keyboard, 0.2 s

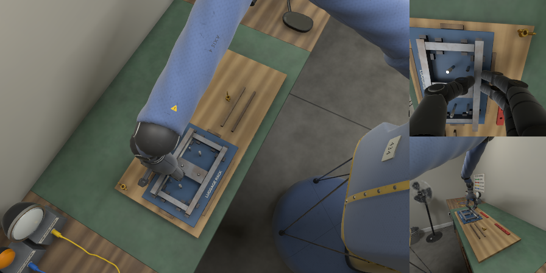R -167 925 261, -1 100 4, -86 -3 50, 10, tips 0 -17 176, 15 15 178, -15 16 177. Base. Camera 992, -5 93 37, 100 5 0

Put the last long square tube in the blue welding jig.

> a1 f4 w2 x10
